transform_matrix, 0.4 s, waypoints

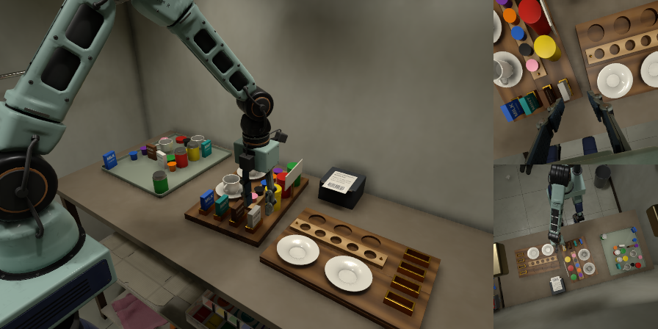R 485 -161 911, 6 -1 -100, -1 -100 1, 56. Base. Camera -110 -559 1424, 71 52 -49, 58 -81 -1
matrix: 0.998 -0.013 0.057 0.485 -0.013 -1.000 -0.007 -0.161 0.057 0.006 -0.998 0.911; gripper: 0.056
base: 0.000 0.000 0.000

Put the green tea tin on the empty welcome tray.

matrix: 0.999 -0.015 0.032 0.487 -0.015 -1.000 0.004 -0.010 0.032 -0.004 -0.999 0.911
